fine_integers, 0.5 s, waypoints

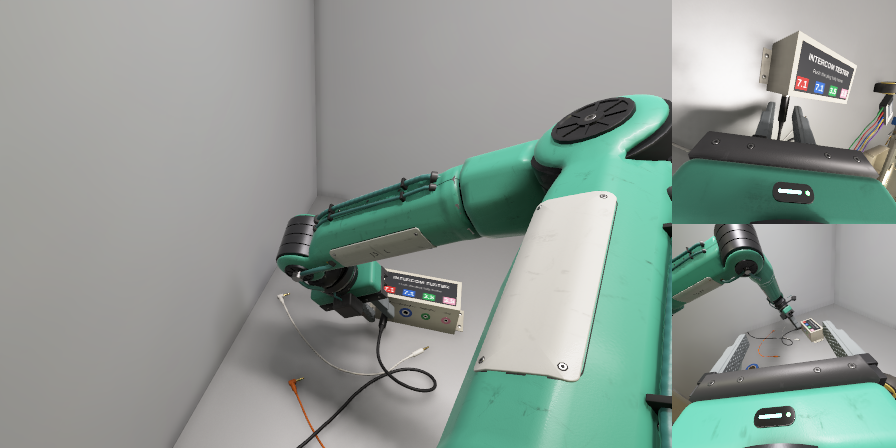R 525 -39 296, 8 99 -7, 100 -8 -5, 110. L 592 412 46, 40 -42 -81, 14 -85 51, 26. Camera 94 275 591, 74 33 -58, 41 -91 1
52489,-3885,29550,-13424,-11817,-11998,11000,59161,41232,4565,25766,3259,4935,2562

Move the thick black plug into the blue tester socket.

52473,-3866,29567,-13417,-11830,-12008,11000,59990,40320,2704,25736,3199,4936,2562
